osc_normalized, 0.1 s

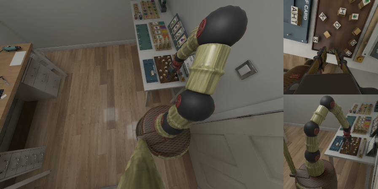R 451 -218 66, 1 0 -100, 18 -98 0, 31. Base. Camera 30 175 869, 36 -9 -93, -25 -97 0

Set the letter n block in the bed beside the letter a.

[-0.002, -0.002, -0.002, 0.000, 0.000, 0.000, 0.53, 0.000, 0.000, 0.000]
